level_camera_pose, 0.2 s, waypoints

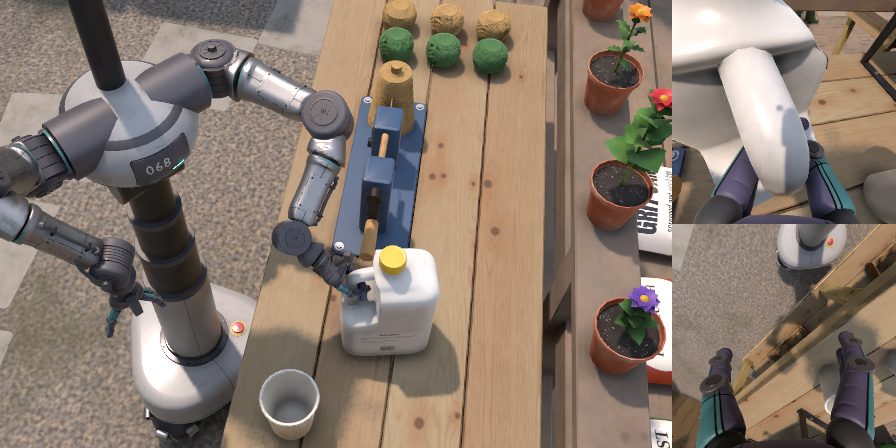R -328 1170 608, 0 100 0, 77 0 64, 83, tips 0 -50 96, 8 49 97, -8 49 97. L 67 1213 676, 77 53 -35, -41 0 -91, 0, tips 0 -12 89, 8 13 90, -8 7 92. Camera 1385, 1 83 56, 100 -1 0
R418793402500600500577500564083t500500500i500500500m500500500 L517803419577553465459500409000t500500500i500500500m500500500

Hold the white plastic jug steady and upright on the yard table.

Rt500502500i500499500m500499500 L516803419578552465459500409000t500493494i500508493m500508495
